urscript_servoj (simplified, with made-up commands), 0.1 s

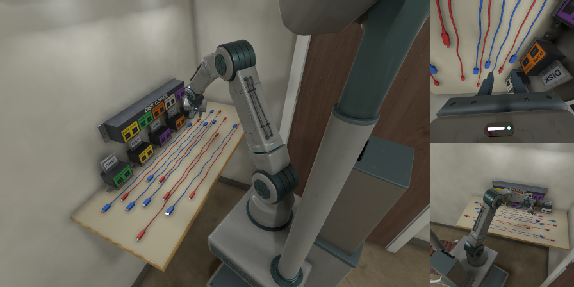R joints 14 27 -4 102 -23 23 55, 630 -218 107, 40 -32 -86, 77 62 13, 38. Torso joints 471. Base. Camera -93 442 676, 52 -58 -62, -77 -64 -4
servoj([0.2445, 0.4773, -0.0687, 1.7812, -0.3997, 0.4077, 0.9629])
rq_move(167)
set_torso([0.471])
set_base([0.000, 0.000, 0.0000])

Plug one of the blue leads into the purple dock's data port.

servoj([0.1299, 0.6010, -0.1786, 1.6507, -0.3973, 0.4538, 1.1583])
rq_move(183)
set_base([0.000, 0.000, -0.0002])
